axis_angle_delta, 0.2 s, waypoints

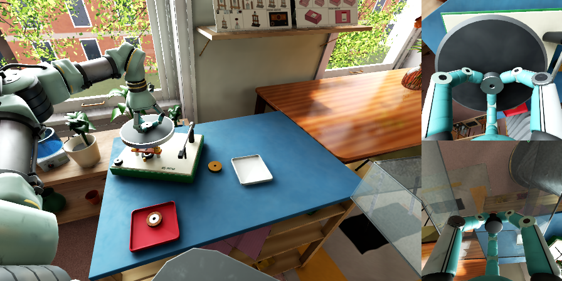R 399 -332 302, 0 0 -100, 0 100 0, 15, tips 0 -13 144, 14 10 144, -13 10 145. L 531 482 145, 0 0 -100, 70 -71 0, 32, tips 0 24 132, 21 -11 132, -21 -12 132. Base. Head 24 38. Camera 106 36 533, 72 32 -62, 41 -91 0

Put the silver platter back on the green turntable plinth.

right position: 0.0 -0.1 0.2; rotation: 0.77 0.63 -0.13 0.3; gripper: 4.1; thumb: 0.3 2.9 -2.0; index: -4.6 -2.5 -6.2; middle: 4.5 -2.3 -5.3
left position: 0.0 0.0 -2.9; rotation: -0.33 -0.03 -0.94 0.9; gripper: 1.7; thumb: 0.0 -1.7 -1.1; index: -2.3 1.3 -1.7; middle: 2.1 1.4 -1.6
base: 0.0 0.0 -0.1
head: -0.7 0.0
